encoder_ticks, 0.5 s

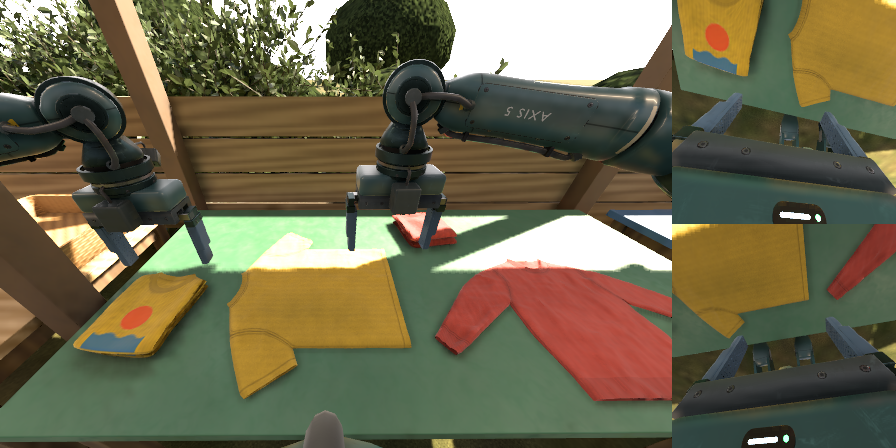R joints 114 33 -90 104 -67 97 -107, 404 -100 276, 0 0 -100, 0 -100 0, 110. L joints 122 58 -103 112 -69 97 -127, 399 256 262, 0 0 -100, 0 -100 0, 110. Torso joints 356. Base. Head -2 34. Camera 119 -2 503, 83 -3 -56, -4 -100 0
3342,2419,1019,3233,1281,3150,830,110,3440,2707,877,3318,1265,3157,605,110,356,0,0,2048,2022,2432

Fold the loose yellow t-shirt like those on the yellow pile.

3342,2420,1019,3234,1281,3150,829,110,3440,2707,877,3318,1265,3157,606,110,356,32,39,2036,2022,2432
